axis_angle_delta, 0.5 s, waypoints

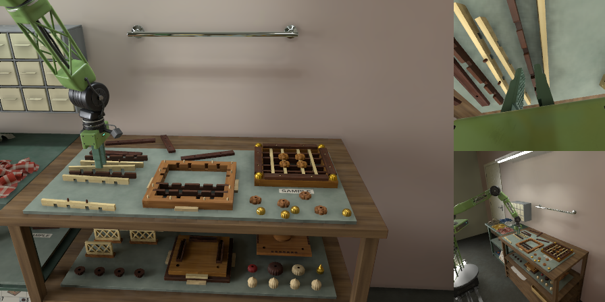R 932 91 53, 0 0 -100, -81 -59 0, 19. Base. Camera 352 -942 625, 69 59 -42, 64 -76 -1

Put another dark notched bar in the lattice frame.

position: 0.0 0.0 -4.2
base: 0.0 0.0 0.0
